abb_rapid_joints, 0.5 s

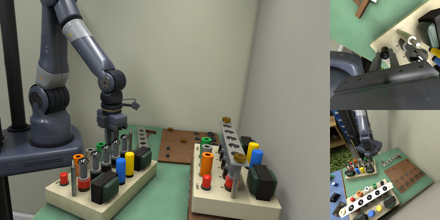R joints 52 16 119 0 46 -72, 236 -227 883, 0 0 -100, 35 -94 0, 23. Torso joints 449. Base. Camera 33 -991 1255, 44 85 -29, 89 -44 7
MoveAbsJ [51.9,15.7,118.8,-0.3,45.6,-71.9], vmax, fine, tool0;
g_MoveTo 23.4;
Set_torso [448.8];
Set_base [0.0,0.0,0.0];

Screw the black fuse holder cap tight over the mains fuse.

MoveAbsJ [52.1,15.7,118.8,0.0,45.4,-12.4], vmax, fine, tool0;
g_MoveTo 17.6;
Set_base [0.2,0.2,0.0];
